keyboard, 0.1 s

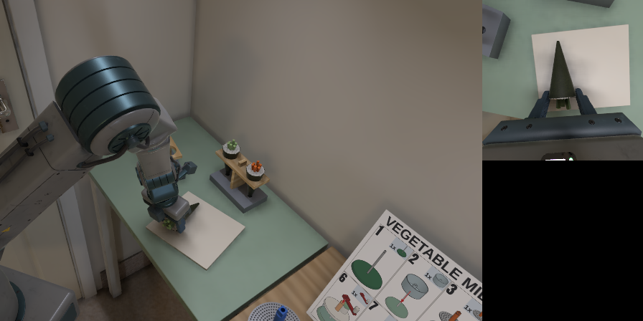R -73 786 637, 13 97 20, 82 0 -57, 50. Base. Camera 820, 9 66 75, 99 -13 0

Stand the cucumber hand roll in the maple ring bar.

> a7 r12 w6 i2 e4 j1 x1
